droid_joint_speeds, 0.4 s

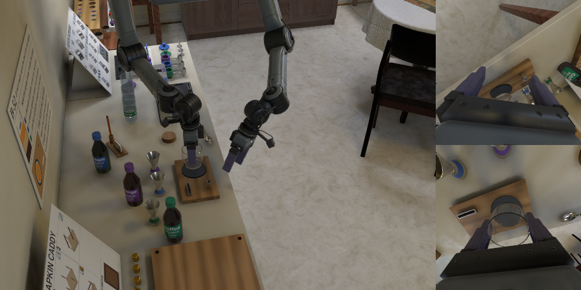R joints 7 -2 -22 82 -26 -89 -34, 423 -57 92, 0 0 -100, -99 15 0, 74. L joints 23 14 -30 66 -58 -39 -49, 502 76 84, 14 -42 -90, 73 -57 38, 94. Torso joints 757. Base. Camera 1823 -206 1251, -77 13 -62, 19 98 -3

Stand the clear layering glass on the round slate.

[0.08, 0.01, -0.05, -0.14, -0.01, 0.08, -0.04, 0.34, 0.00, 0.00, 0.00, 0.00, 0.00, 0.00, 0.00, 0.00, 0.000, 0.000, 0.000, 0.000]
